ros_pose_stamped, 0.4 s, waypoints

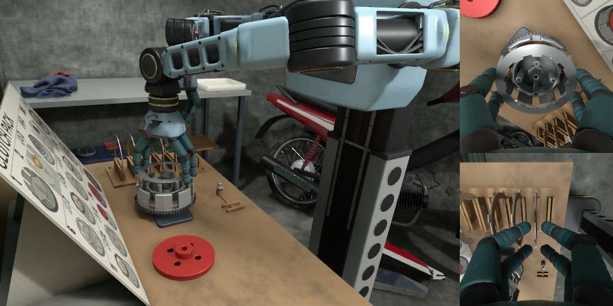R 369 -254 145, 0 0 -100, -100 0 0, 12, tips 19 -14 131, 19 14 131, -19 13 131, -19 -14 131. L 485 -53 91, 0 0 -100, 70 -71 0, 100, tips 18 58 132, 19 -58 132, -19 -58 133, -19 58 133. Base. Camera 689 562 391, -47 -80 -37, -87 49 6
right_pose: {position: {x: 0.3691, y: -0.2537, z: 0.1449}, orientation: {x: 0.708, y: -0.706, z: 0.000, w: 0.001}}
right_gripper: {position: 0.0119}
right_thumb: {thumb_x: 0.0185, thumb_y: -0.0143, thumb_z: 0.1307}
right_index: {index_x: 0.0186, index_y: 0.0138, index_z: 0.1307}
right_middle: {middle_x: -0.0186, middle_y: 0.0134, middle_z: 0.1310}
right_ring: {ring_x: -0.0186, ring_y: -0.0135, ring_z: 0.1312}
left_pose: {position: {x: 0.4851, y: -0.0530, z: 0.0912}, orientation: {x: -0.925, y: -0.379, z: -0.001, w: 0.000}}
left_gripper: {position: 0.1000}
left_thumb: {thumb_x: 0.0184, thumb_y: 0.0580, thumb_z: 0.1321}
left_index: {index_x: 0.0186, index_y: -0.0582, index_z: 0.1322}
left_middle: {middle_x: -0.0186, middle_y: -0.0576, middle_z: 0.1327}
left_ring: {ring_x: -0.0186, ring_y: 0.0578, ring_z: 0.1330}
base: {forward: 0.0000, left: 0.0000, turn_left: 0.000}

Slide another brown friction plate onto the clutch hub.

right_pose: {position: {x: 0.3704, y: -0.2529, z: 0.1217}, orientation: {x: 0.708, y: -0.706, z: 0.000, w: 0.001}}
right_gripper: {position: 0.0117}
right_thumb: {thumb_x: 0.0185, thumb_y: -0.0135, thumb_z: 0.1308}
right_index: {index_x: 0.0186, index_y: 0.0133, index_z: 0.1306}
right_middle: {middle_x: -0.0186, middle_y: 0.0131, middle_z: 0.1306}
right_ring: {ring_x: -0.0186, ring_y: -0.0138, ring_z: 0.1313}
left_pose: {position: {x: 0.4837, y: -0.0535, z: 0.0807}, orientation: {x: -0.927, y: -0.375, z: 0.007, w: -0.004}}
left_gripper: {position: 0.0849}
left_thumb: {thumb_x: 0.0174, thumb_y: 0.0458, thumb_z: 0.1342}
left_index: {index_x: 0.0196, index_y: -0.0382, index_z: 0.1354}
left_middle: {middle_x: -0.0176, middle_y: -0.0396, middle_z: 0.1356}
left_ring: {ring_x: -0.0176, ring_y: 0.0408, ring_z: 0.1355}
base: {forward: 0.0001, left: -0.0001, turn_left: 0.000}
